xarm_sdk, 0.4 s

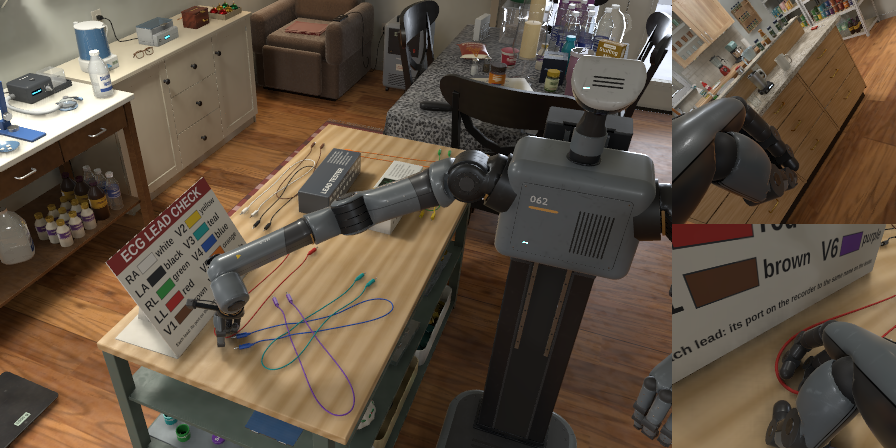R 359 -749 3, 28 -6 -96, -88 -41 -23, 11, tips 17 27 108, 26 66 109, 6 44 75, -13 40 67. L 617 140 426, 16 -11 -98, -84 51 -19, 0, tips 16 -40 123, 24 -51 124, 6 -50 124, -13 -52 121. Base. Camera 1269 -60 1129, -76 -31 -57, -37 93 0
right.set_servo_cartesian([359.1, -749.1, 3.1, -166.4, -9.5, -67.2])
right.set_gripper_position(100)
right.move_thumb(17.4, 26.9, 107.8)
right.move_index(25.7, 65.7, 109.3)
right.move_middle(5.6, 43.7, 74.8)
right.move_ring(-13.1, 40.2, 66.7)
left.set_servo_cartesian([617.4, 140.4, 425.5, -168.9, -0.3, -121.7])
left.set_gripper_position(0)
left.move_thumb(16.4, -40.3, 122.8)
left.move_index(23.9, -51.4, 124.5)
left.move_middle(5.6, -50.2, 124.0)
left.move_ring(-13.0, -51.8, 121.1)
base.move(0.0, 0.0, 0.0)

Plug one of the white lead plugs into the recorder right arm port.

right.set_servo_cartesian([355.4, -749.1, 4.2, -166.1, -9.3, -67.1])
right.set_gripper_position(107)
right.move_thumb(17.4, 26.6, 106.9)
right.move_index(25.6, 66.7, 110.1)
right.move_middle(5.6, 44.4, 74.9)
right.move_ring(-13.1, 40.2, 67.1)
left.set_servo_cartesian([618.0, 139.4, 425.3, -168.9, -0.2, -121.7])
left.move_thumb(16.5, -43.2, 121.9)
left.move_index(23.9, -49.2, 123.6)
left.move_middle(5.6, -50.2, 123.5)
left.move_ring(-13.4, -51.7, 121.1)
